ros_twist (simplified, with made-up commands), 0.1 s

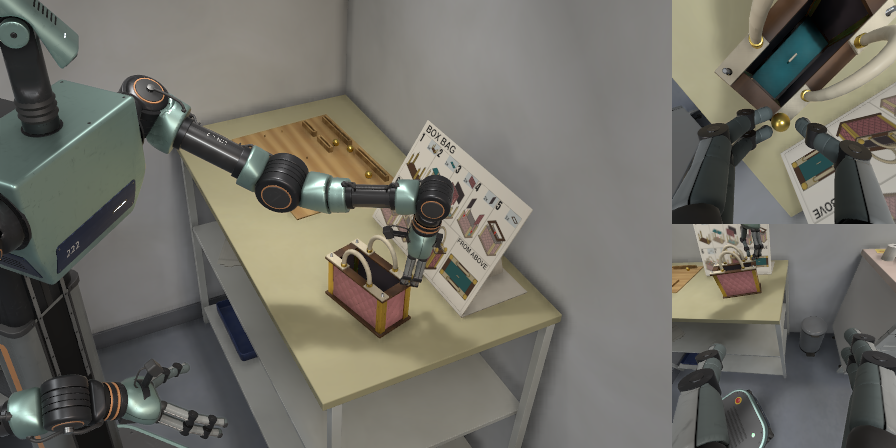R 412 -152 216, 50 71 -50, 82 -58 0, 126, tips 0 -75 146, 12 74 147, -12 74 147. L 620 379 143, -18 8 -98, -27 95 13, 25, tips 0 21 145, 12 -21 147, -12 -20 146. Base. Camera 941 -820 1251, -30 72 -62, 92 39 1

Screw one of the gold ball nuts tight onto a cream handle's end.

right_twist: {linear: {x: 0.000, y: 0.000, z: 0.000}, angular: {x: 0.00, y: 0.00, z: 0.00}}
right_gripper: {position: 0.126}
right_thumb: {thumb_x: 0.000, thumb_y: 0.000, thumb_z: 0.000}
right_index: {index_x: 0.000, index_y: 0.000, index_z: 0.000}
right_middle: {middle_x: 0.000, middle_y: 0.000, middle_z: 0.000}
left_twist: {linear: {x: 0.000, y: -0.004, z: 0.006}, angular: {x: 0.34, y: -0.15, z: 2.05}}
left_gripper: {position: 0.026}
left_thumb: {thumb_x: 0.000, thumb_y: 0.000, thumb_z: 0.000}
left_index: {index_x: 0.000, index_y: 0.000, index_z: 0.000}
left_middle: {middle_x: 0.000, middle_y: 0.000, middle_z: 0.000}
cmd_vel: {linear: {x: 0.000, y: 0.000}, angular: {z: 0.00}}
